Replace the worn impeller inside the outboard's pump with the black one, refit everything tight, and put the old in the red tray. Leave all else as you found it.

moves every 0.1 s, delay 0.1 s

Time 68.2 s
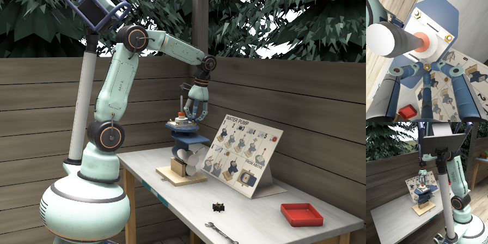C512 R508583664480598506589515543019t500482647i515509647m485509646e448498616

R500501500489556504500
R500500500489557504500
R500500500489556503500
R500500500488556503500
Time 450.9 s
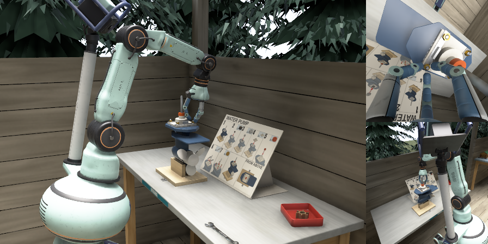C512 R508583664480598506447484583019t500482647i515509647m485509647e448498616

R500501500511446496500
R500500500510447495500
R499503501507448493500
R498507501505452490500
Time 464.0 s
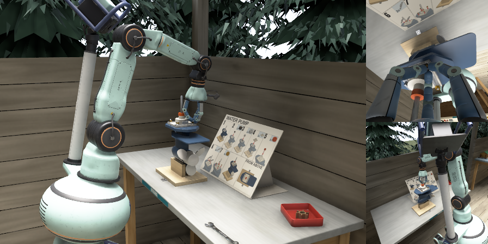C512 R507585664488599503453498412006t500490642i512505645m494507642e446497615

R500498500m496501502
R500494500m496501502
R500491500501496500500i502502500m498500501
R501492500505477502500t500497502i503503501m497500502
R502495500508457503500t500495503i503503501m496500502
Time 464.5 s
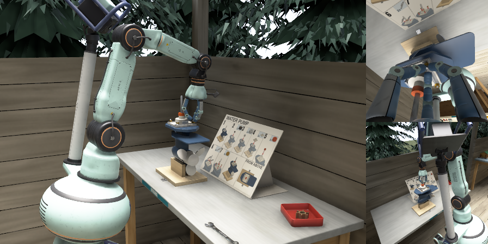C512 R507583664488599504456498410009t500489643i512505645m490508644e445497615

R502497499510448502500t500495503
R501498498512446501500i501502501m497501502
R499499495512445498500t500498501m498501501
R499500493513446495500
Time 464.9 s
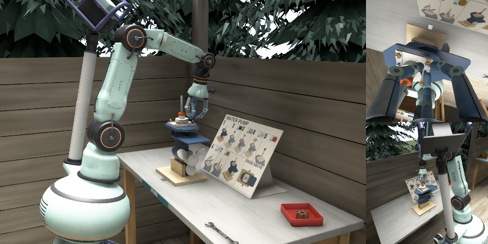C512 R508581663481598507526512404017t500484646i515508646m487508646e447498615

R497500492513447494500m499500500
R496500490513448493500
R494500489512449491500
R493500489511450490500
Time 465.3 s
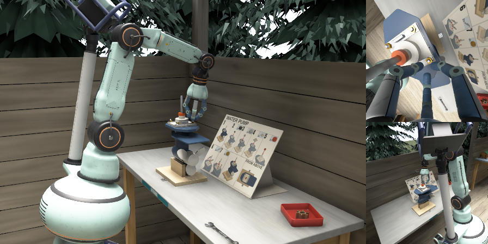C512 R507581660483598512588521457019t500483647i515509647m485509646e443496613

R490499489510450489500
R489500490509451488500
R487500491508451487500
R486500493507451486500
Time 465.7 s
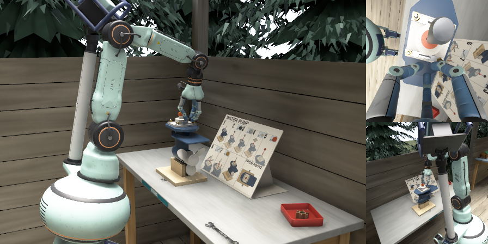C512 R503581655489598517595506531019t500483647i515509647m485509646e434494609

R485500496505451486500
R485500497504450485500
R486500499502451485500
R487500501500451485500
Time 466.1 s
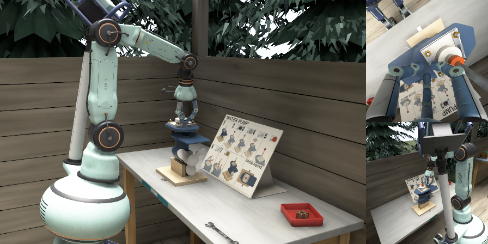C512 R497581653497598520547484586019t500483647i515509647m485509646e424493604

R487500503499449485500
R489500503498449486500
R492500503497448487500
R494501503496446487500
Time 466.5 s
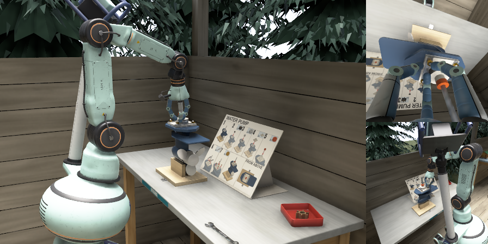C512 R491581654505598520461483591019t500483647i515509647m485509646e417493597

R497503503495447489500
R498506502493448492500
R500510502492447494500
R501510502492451495500
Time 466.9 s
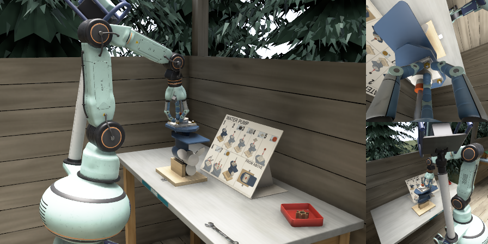C512 R490582655505598517411497545019t500483647i515509647m485509646e419493597

R501506501495469497500
R500502500
hold
hold
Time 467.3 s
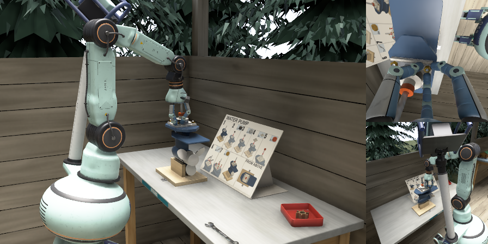C512 R490585655503599511400504498019t500483647i515509647m485509646e422493599

hold
Rt500505500i495497500m504498500
hold
Rt500505500i495497499m504498500
Rt500501500i494496499m504497500
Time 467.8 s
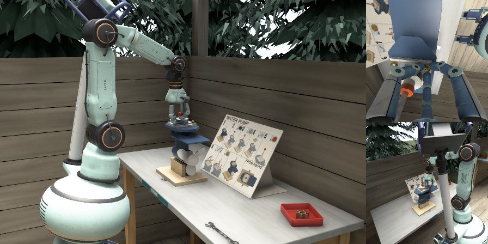C512 R490585655503599511400504499014t500486647i514508648m487508647e422493599

R500501501t500503499i496497498m502498499
Rt500507497i491494495m507496496
Rt500511494i486492491m512493492
Rt500512494i484491490m513493492
R500501501501512501500
R500501501502534503500
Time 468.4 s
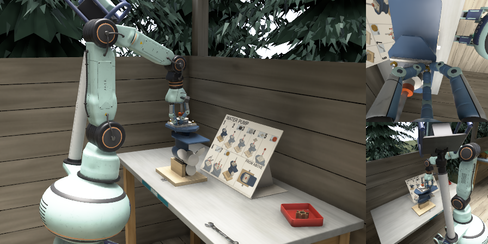C512 R490585655503599511400503499011t500488647i513507647m489506646e422493599

R500501501502550505500
R500501501502555506500i482494491
R500501501503556506500i481497491
R500501500503555506500m510489493
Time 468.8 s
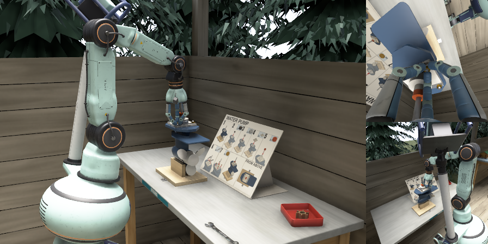C512 R490585655504599511420496559009t500488647i513504647m491508646e422493599

R500502500502556506500m506488494
R500502500502555506500t500510495i487498494m503490497
R500503500502555506500
R501503500502556507500i491495495
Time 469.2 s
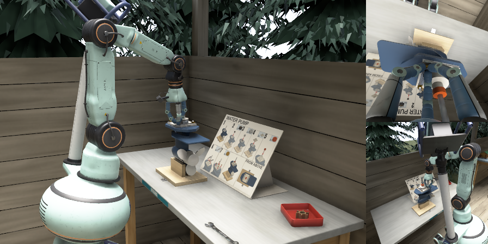C512 R490584655504599512490489599005t500488647i508506645m493506644e422493598

R501504500502556507500i497495498m504492497
R501504500502554506500t500510495i496495498
R500504500502554506500t500511494i495494497m505491496
R500504500502556507500
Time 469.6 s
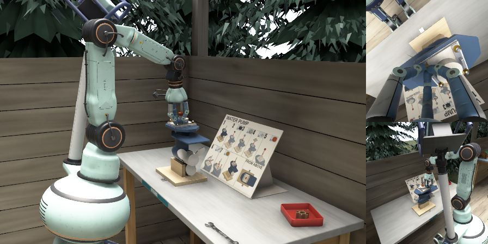C512 R490584655504599512568489573003t500489646i506506644m493506644e422493598

R500504500502556507500
R500504500502555507500t500505498i492494495m508495496
R500505500504554506500t500505498i491493494m509494495
R499505499508554506500
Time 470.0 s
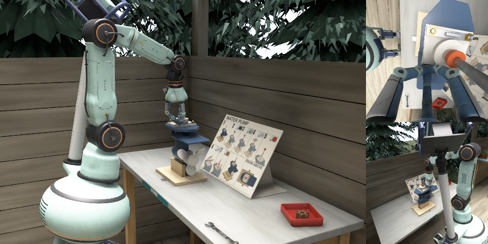C512 R490584655504599512600496498000t500493644i506505645m493505644e422493598

R499505499510553506500
R499505500507555508500
R499505502502555509500
R499504503497554511500
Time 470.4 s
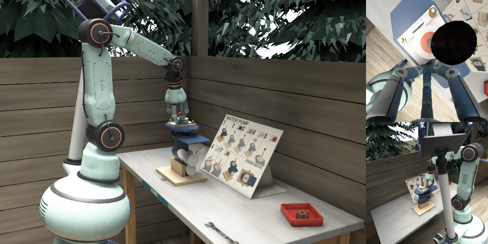C512 R490584655506598518559511420000t500492645i506504644m493504644e419493597

R500504503497554511500
R500505502499555509500
R500505502501556507500
R500505502502556506500
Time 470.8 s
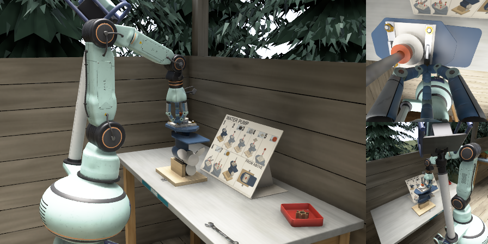C512 R490584655504599511490512401000t500493644i506504644m492504644e422493598

R500505502502543505500
R500505502501521503500
hold
R500505502500500500500m509495494
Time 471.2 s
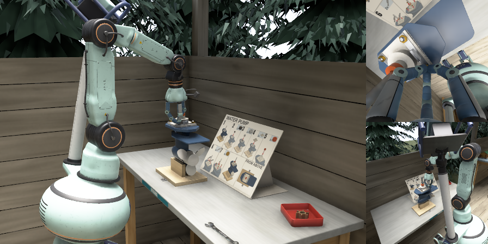C512 R490584655504599511435511425000t500493644i506505644m492504644e422493598

hold
hold
R500503502t500504497i493495495m508496495
R500502502501496500500t500498500i499498499m502499499
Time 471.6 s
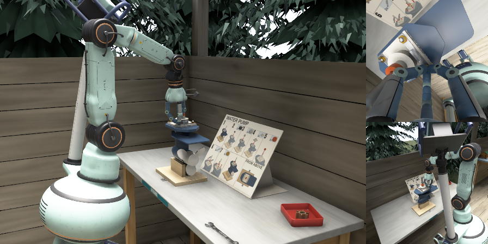C512 R490584655504599511435511425000t500493644i506505644m492504644e422493598

R500500500504478496500t500492502i506503502m495503502
R500498499506458491500t500490503i509504503m492504503
R499498499503448489500t500491502i509504502m491505502
R499499499498447489500t500496500m495503501
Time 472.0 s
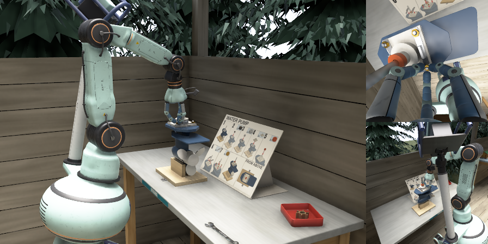C512 R490583655507598519483520403016t500483647i514508646m486508646e417494597

R500499500497446490500t500499500i502501500
R501500500496445490500
R500500500496446489500
R500500501496446489500
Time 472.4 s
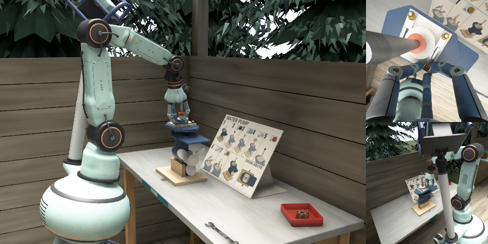C512 R490583655507598519553513416020t500482647i516509646m484509647e417494597

R500500500496446490500
R500500500496446490500
R500500500496447490500
R500500500496446490500
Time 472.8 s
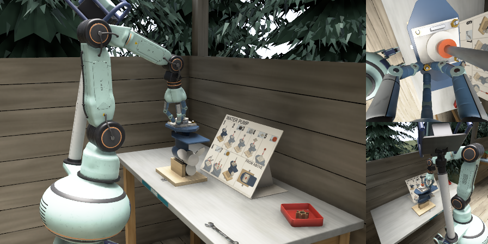C512 R490583655507598519598497481020t500482647i516509646m484509647e417494596

R500500500496446490500
R500500500496447490500
R500500500496446490500
R500500500496446490500
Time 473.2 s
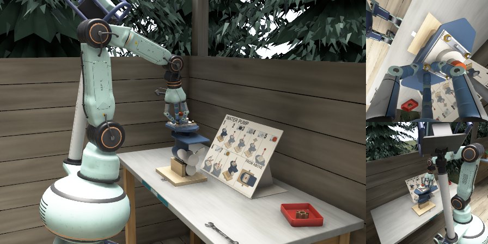C512 R490583655507598519579483559020t500482647i516509646m484509647e417494596

R500500500496446490500
R500500500496447490500
R500500500497447490500
R500500500497446489500
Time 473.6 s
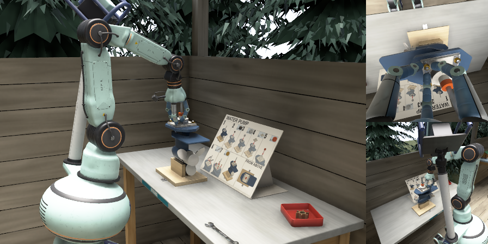C512 R490583655506598519509480598020t500482647i516509646m484509647e417493596

R500500500496446489500
R500500500496446490500
R500500500496445490500
R500500500496446489500
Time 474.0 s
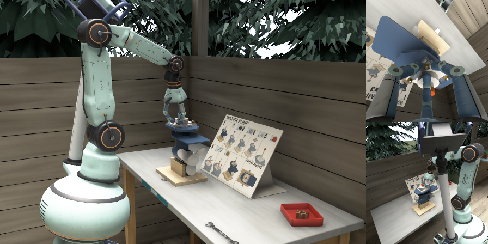C512 R490583655506598520432490572020t500482647i516509646m484509647e417493597

R500500500496447489500
R500501500496447490500
R501504501492447493500
R501506503489451495500
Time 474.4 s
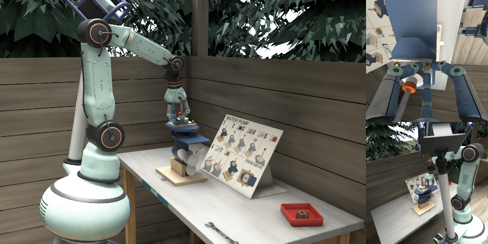C512 R490584655506598518400506501020t500482647i516509646m484509647e417493597

R501505502492470498500
R500502502498490500500
hold
Rt500497501
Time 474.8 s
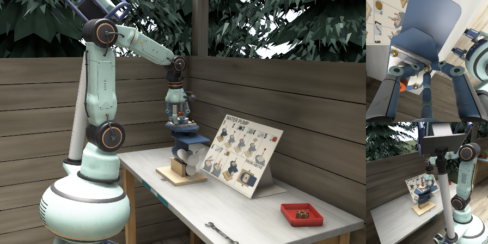C512 R490585655503599511407507464019t500484646i516509646m484509647e422493598

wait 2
Rt500502501i496498500m504498500
Rt500503501
Rt500498501i496498500m504498500
Ri496498500m505497500
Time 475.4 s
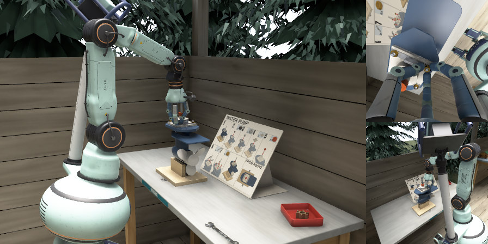C512 R490585655503599511407507464013t500486647i513508647m487507647e422493599

Rt500499500i500499500m501500500
Rt500505498i495497497m505497497
Rt500510496i490495494m510494494
Rt500512495i486493492m513492492
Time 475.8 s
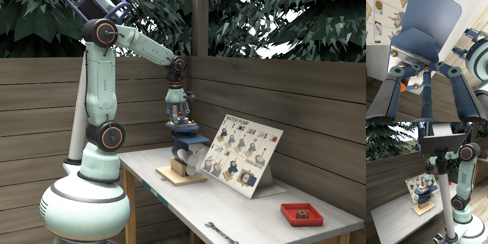C512 R490585655503599511407507464011t500486646i512507646m489507647e422493599

R500500500500512501500
R500501500501534503500
R500501500502549505500t500509496
R499501500503553506500i484496492m512491492
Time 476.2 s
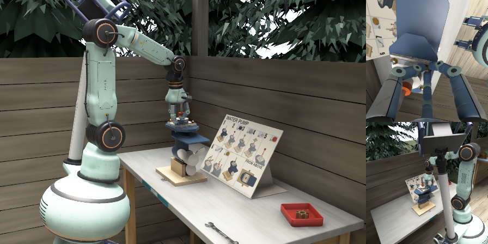C512 R490585655504599511400505497010t500489645i514503646m489507646e422493598

R499501500503555506500i483500492
R499500501502554506500i482505493m512490492
R499500501502555507500i486507495m511490492
R500502501502555507500m509489494
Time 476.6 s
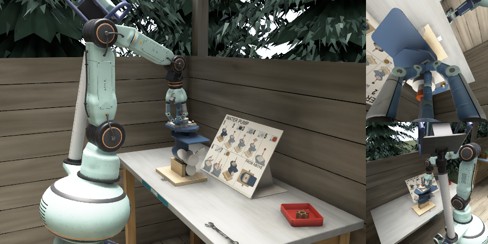C512 R490585655504599511430495571005t500490645i511500645m492506644e422493598

R500503501502554506500t500505498i487506496m506493496
R500503501502555506500t500502499i496500499m504497498
R501504501502554506500i497497498m505498497
R500504501502554506500t500501500i497495498m506497497
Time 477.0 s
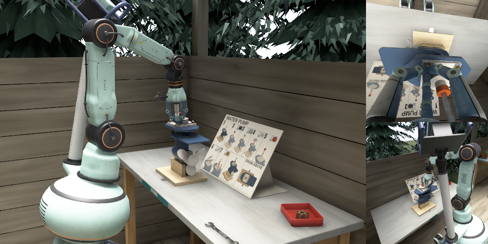C512 R490584655504599511505489599001t500493643i507506644m492504644e422493598

R500504500503555506500t500502499i495495497m507497496
R500504500503555506500i494495496m508496495
R500504500502555507500t500503498i493494495m509495495
R500504500502554507500
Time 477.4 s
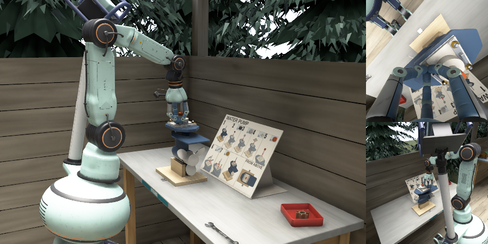C512 R490584655504599511578490562000t500493643i507506644m492504644e422493598

R500504500502553506500
R499504500502554506500
R499504500505554506500
R499504500509553506500
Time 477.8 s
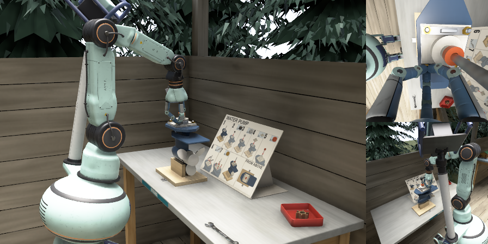C512 R490584655504599511599498485000t500492643i507505644m492503644e422493598

R498504500510553506500
R499504501507553507500
R500504502502553509500t500505498i492495495
R500503504497553511500
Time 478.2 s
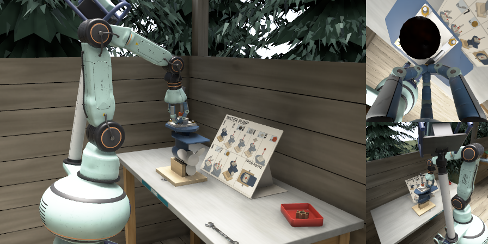C512 R490584655507598518557511419001t500492644i508504644m493503643e418493597

R500504504496554511500
R501504502499554508500
R500504501502553506500
R500504501502554506500
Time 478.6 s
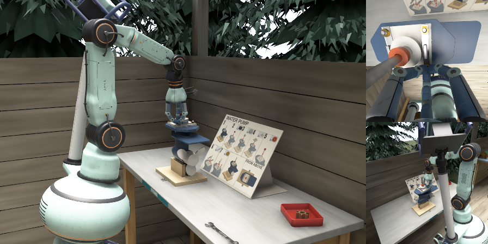C512 R490584655504599511479512403000t500493643i507505643m492504644e422493598

R501504501502542505500
R501504501501520502500
hold
hold
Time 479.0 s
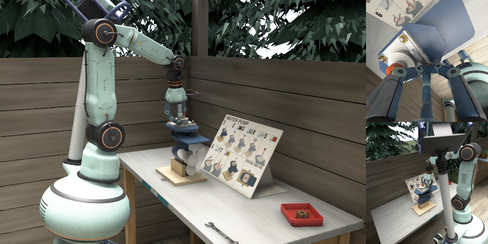C512 R490584655504599511435511425000t500493643i507505643m492504644e422493598

hold
R501503501t500503498i494495496m508496495
R501501501500496500500t500497501i499498500m502500499
R500499500503478496500t500492502i506502502m495504501
R500498498506458491500t500490503i508503503m492505502
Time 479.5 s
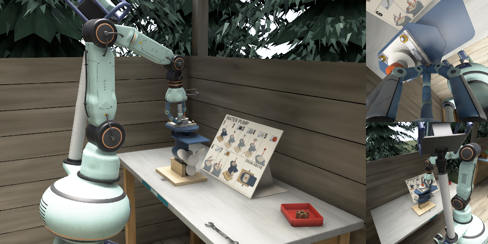C512 R490584655504599512439512421002t500492643i507506644m492504645e422493598

R499498498503448489500t500492503i509504503
R499499499499447490500i505502502
R500499501497446490500i502501501
R501499501496446489500
